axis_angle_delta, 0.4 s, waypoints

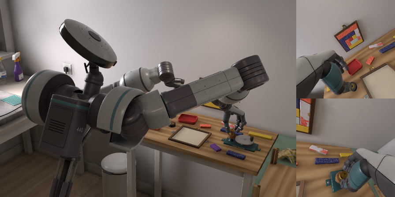R 791 -406 85, 1 0 -100, 76 -65 0, 32, tips 21 32 153, 34 85 154, 9 84 154. L 794 -72 162, 0 0 -100, -100 0 0, 43, tips 22 -26 153, 33 -90 154, 9 -89 154. Base. Camera -929 -847 1015, 80 45 -40, 49 -87 1

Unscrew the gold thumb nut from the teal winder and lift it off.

right position: 0.2 0.4 0.0; rotation: 0.35 0.85 0.40 0.2; thumb: 0.0 0.0 0.0; index: 0.0 0.0 0.0; middle: 0.0 0.0 0.0
left position: 0.0 -0.1 0.0; gripper: 4.4; thumb: 0.0 0.0 0.0; index: 0.0 0.0 0.0; middle: 0.0 0.0 0.0
base: 0.0 0.0 0.0
